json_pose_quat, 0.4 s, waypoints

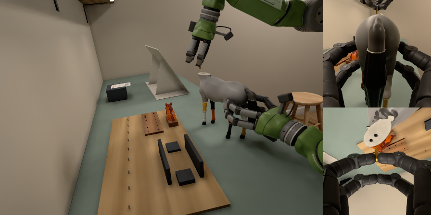R 426 -357 227, 28 -22 -93, 62 78 0, 0, tips 18 -8 130, 18 8 130, -18 6 129, -18 -6 129. L 374 -182 123, 19 -96 18, -98 -20 0, 58, tips 19 37 146, 18 -36 146, -18 -35 146, -18 36 146. Base. Camera 733 260 359, -24 -89 -38, -94 31 -12
{"right": {"position": [0.426, -0.357, 0.227], "rotation": [0.173, 0.325, 0.928, -0.058], "gripper": 0.000, "thumb": [0.018, -0.008, 0.130], "index": [0.018, 0.008, 0.130], "middle": [-0.018, 0.006, 0.129], "ring": [-0.018, -0.006, 0.129]}, "left": {"position": [0.374, -0.182, 0.123], "rotation": [0.485, 0.495, -0.407, 0.595], "gripper": 0.058, "thumb": [0.019, 0.037, 0.146], "index": [0.018, -0.036, 0.146], "middle": [-0.018, -0.035, 0.146], "ring": [-0.018, 0.036, 0.146]}, "base": [0.000, 0.000, 0.000]}

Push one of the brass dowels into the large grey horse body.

{"right": {"position": [0.426, -0.358, 0.220], "rotation": [0.172, 0.325, 0.928, -0.058], "thumb": [0.018, 0.001, 0.125], "index": [0.018, -0.005, 0.122], "middle": [-0.018, -0.006, 0.121], "ring": [-0.018, 0.006, 0.121]}, "left": {"rotation": [0.484, 0.497, -0.409, 0.592], "gripper": 0.043, "thumb": [0.018, 0.008, 0.137], "index": [0.018, 0.006, 0.132], "middle": [-0.018, 0.007, 0.130], "ring": [-0.018, -0.008, 0.130]}}
